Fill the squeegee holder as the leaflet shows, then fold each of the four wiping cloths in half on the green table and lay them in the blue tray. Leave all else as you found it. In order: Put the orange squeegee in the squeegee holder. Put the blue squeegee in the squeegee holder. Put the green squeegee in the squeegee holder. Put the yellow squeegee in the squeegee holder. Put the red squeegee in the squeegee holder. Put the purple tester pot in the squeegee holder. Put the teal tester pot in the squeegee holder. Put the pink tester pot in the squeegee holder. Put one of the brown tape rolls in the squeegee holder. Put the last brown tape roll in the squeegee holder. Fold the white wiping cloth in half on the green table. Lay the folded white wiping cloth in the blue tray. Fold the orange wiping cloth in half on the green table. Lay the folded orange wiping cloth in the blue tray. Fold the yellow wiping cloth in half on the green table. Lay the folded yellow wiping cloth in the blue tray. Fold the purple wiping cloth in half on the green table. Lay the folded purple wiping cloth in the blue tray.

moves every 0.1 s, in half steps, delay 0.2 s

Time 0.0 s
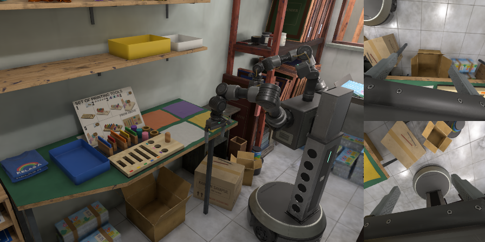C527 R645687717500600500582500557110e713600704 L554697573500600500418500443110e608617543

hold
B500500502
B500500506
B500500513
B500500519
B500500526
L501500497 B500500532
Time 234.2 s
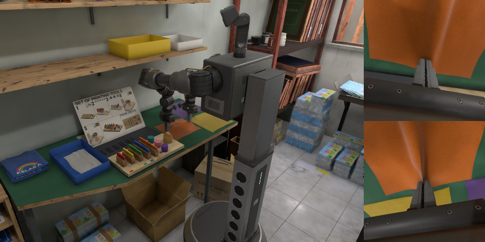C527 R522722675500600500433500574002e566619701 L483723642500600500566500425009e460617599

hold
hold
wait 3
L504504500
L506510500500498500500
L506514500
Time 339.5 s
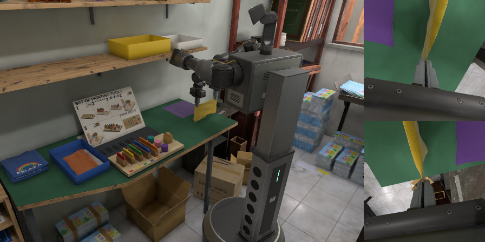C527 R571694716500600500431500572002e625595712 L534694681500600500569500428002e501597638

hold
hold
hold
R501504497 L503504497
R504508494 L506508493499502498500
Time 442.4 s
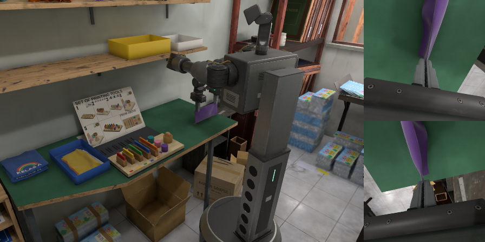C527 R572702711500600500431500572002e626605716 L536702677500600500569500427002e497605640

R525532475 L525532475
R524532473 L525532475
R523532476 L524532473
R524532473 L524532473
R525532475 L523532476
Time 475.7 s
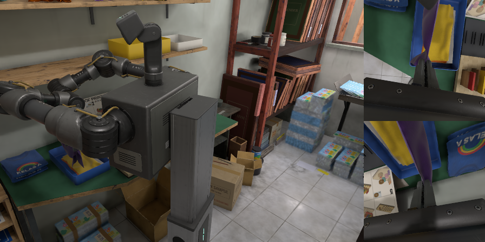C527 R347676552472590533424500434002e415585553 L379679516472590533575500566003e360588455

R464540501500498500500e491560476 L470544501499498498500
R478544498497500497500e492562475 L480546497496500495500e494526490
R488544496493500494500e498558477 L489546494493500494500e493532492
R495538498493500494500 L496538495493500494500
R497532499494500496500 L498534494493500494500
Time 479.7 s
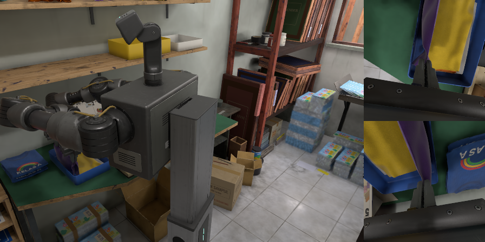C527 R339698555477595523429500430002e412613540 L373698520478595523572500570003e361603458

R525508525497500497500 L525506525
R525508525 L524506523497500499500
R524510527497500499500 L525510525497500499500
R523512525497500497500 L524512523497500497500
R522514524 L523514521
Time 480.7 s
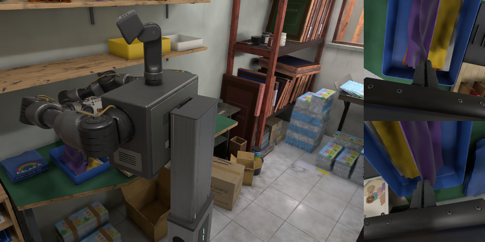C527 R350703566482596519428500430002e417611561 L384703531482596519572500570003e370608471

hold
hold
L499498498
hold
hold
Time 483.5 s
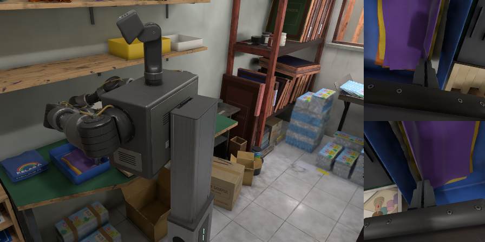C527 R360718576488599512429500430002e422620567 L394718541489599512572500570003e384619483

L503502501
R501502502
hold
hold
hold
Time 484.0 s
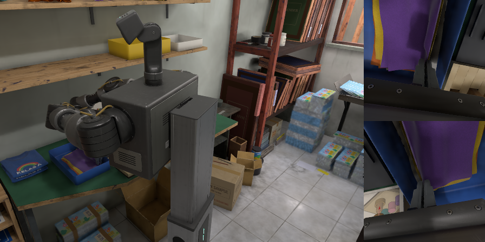C527 R360719577489599511428500430002e422621567 L395719542489599512572500570003e385620484

R501498502498500501518 L501500502497500499517
R503498503 L503500503
R504498505501500502500 L506500504
R503500503 L506500504
R503500503 L504500505500498500500
R503498503 L502500506
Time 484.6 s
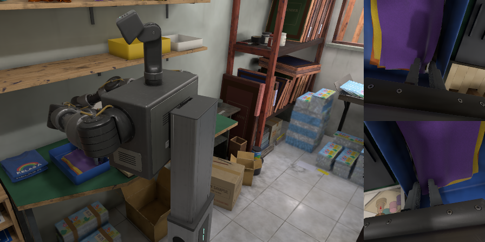C527 R361719578489599511428500430020e423621569 L395719543490599511572500570020e386620485

R503494503 L501494504501500502500
R503488501501500502500 L500488500
R499482498 L499482498503500503500
R497476493503500503500 L496478495
R494472490504500505500 L491472493504500505500
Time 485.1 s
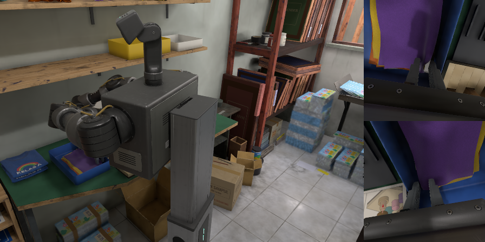C527 R361717579488599512429499430020e424619571 L396717543489599511571501570020e387620485

R490470487506500504500 L487470488506500504500
R486472482506500504500 L483472483507500506500
R480474476506500504500 L479476480507500506500
R479482474504500505500 L478482476504500505500
R480488476504500505500 L478486476503500503500
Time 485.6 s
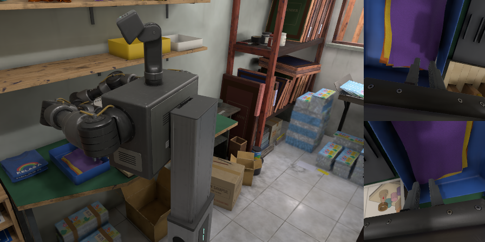C527 R359711575484598516428500430020e423615573 L393711541485598515571500570020e381615482

R483494479 L479492480
R487496484503500503500 L486496486501500502500
R493498492 L493498492501500502500
hold
hold
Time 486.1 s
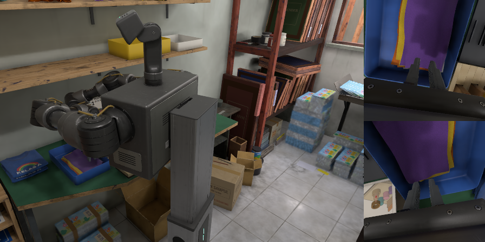C527 R355708570481596519428500430020e421614569 L388708536482597518571500570020e375613477

L500500500
hold
hold
hold
L500502500
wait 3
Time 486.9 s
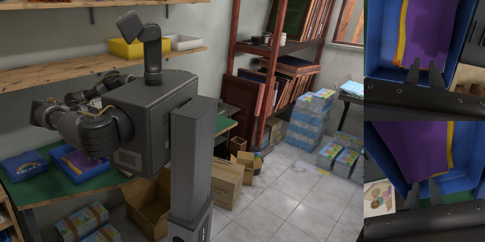C527 R354708570481596519428500430020e421614568 L388708536482597518571500570020e375613476

R499494496501500502540 L499494496503500503540
R496488491503500503540 L496488491506500504540
R492482486507500506540 L494480485509500507540
R489476483509500507540 L492476480510500509540
R487470477511500511540e493474494 L490470474511502511540
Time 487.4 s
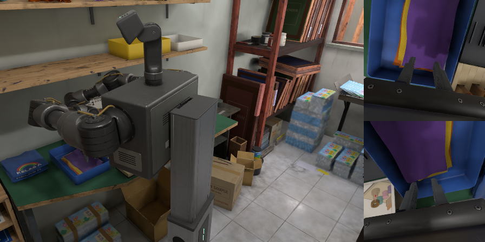C527 R354707569480596520428500430037e421613568 L387707535480596520571500570045e374612475

R485464474511500513540 L488464470511502511540
R495460470511504511537 L492460462510504509529
R507454469507510506500 L497456454507510508500
R523452465503516501500 L503454443503516503500
R535452463499522498500 L508452439497520499500
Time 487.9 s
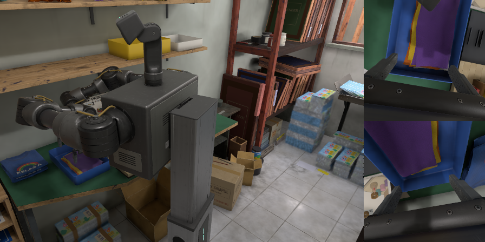C527 R352699563472592529427500431108e419607567 L385699528473592529573500569110e368607469

R543452462497524497500 L510452438495522498500
R543452462496524495500 L510452438494524496500
R546452463496524495500 L510452438494524496500
R546454463494524496500e492424473 L511456440494524496500
R548462468494526496500e498414477 L509462447494526496500
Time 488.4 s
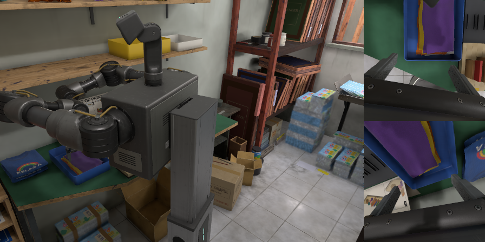C527 R360687554479592532416500446110e419600566 L387687513479592532584500554110e360597456

R551470478493528494500e500434483 L508472454492528497500
R555480483489530494500e508458503 L507480463490528495500
R554484490489530494500e510462509 L506484472488530496500
R555488493487530494500e512466515 L508488476488530496500
R556490489488530496500e515464516 L507488474488530496500
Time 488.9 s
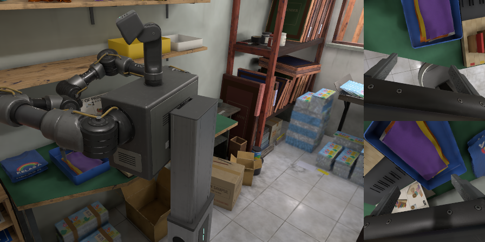C527 R372679547489595530406499466110e418585563 L389679501489595530594500534110e355589443

R557486486488530496500e515466518 L505488474488530496500
R556486484488530496500e515476522 L505488474489530498500
R556488484488530496500e517480526 L504488477489530498500
R556488484489530498500e518476525 L503488480489528498500
R557488482489530498500e521476526 L503488481487528501500
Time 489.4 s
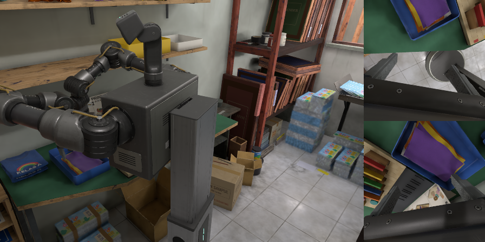C527 R386676544498598522400500491110e422577567 L390676495498597522600500508110e354586438

R557488480487530501500 L505486481487530501500
R556488478487530501500 L506488483487530501500
R556488478487530501500 L502486484488530503500
R555488476487530501500 L503488486488530503500
R553488477490528502500 L506488487488528503500
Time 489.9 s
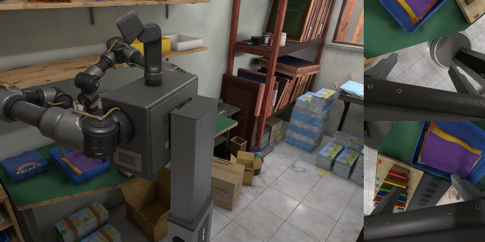C527 R400673539502599512402499517110e427573574 L391673490502599512598500483110e355581437

R549488477490526502500 L505490490491526504500
R543490479490522502500 L505490490493524503500
R536492482492518501500 L503492492493520503500
R530494484494516502500 L502492495494516502500e510482515
R523496487496512501500 L501494497494512502500
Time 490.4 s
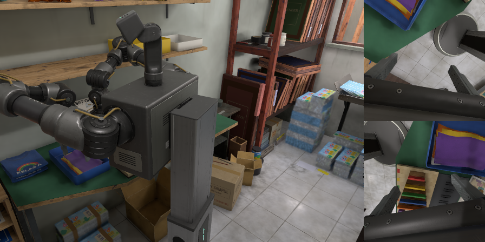C527 R412670534501600503408500539110e432573582 L392670487501600503592500461110e357577440

R516496492496510501500 L501496497496508501500
R509498494
hold
hold
hold
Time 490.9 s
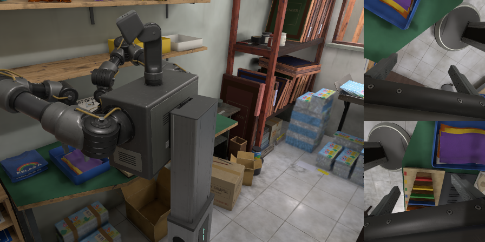C527 R416669531500600500411500547110e433573584 L392669487500600500589500454110e358575443

L502500499
hold
hold
hold
hold
hold
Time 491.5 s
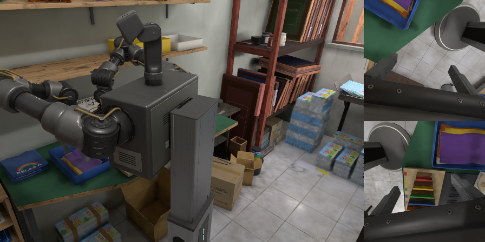C527 R416669531500600500411500546110e433573584 L392669486500600500589500454110e358575443

hold
hold
hold
hold
hold
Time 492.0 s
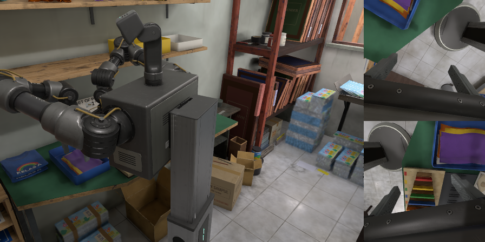C527 R416669531500600500411500546110e433573584 L392669486500600500589500454110e358575443

done
